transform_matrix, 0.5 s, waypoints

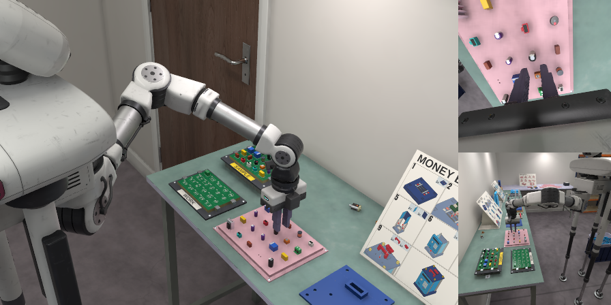R 713 -149 57, 0 0 -100, 99 -15 0, 20. Base. Camera -142 -839 953, 59 61 -53, 72 -69 1
matrix: 0.153 0.988 -0.003 0.713 0.988 -0.153 0.001 -0.149 0.001 -0.003 -1.000 0.057; gripper: 0.020
base: 0.000 0.000 0.000

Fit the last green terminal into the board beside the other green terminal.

matrix: 0.154 0.988 -0.001 0.703 0.988 -0.154 0.003 -0.217 0.003 -0.001 -1.000 0.045
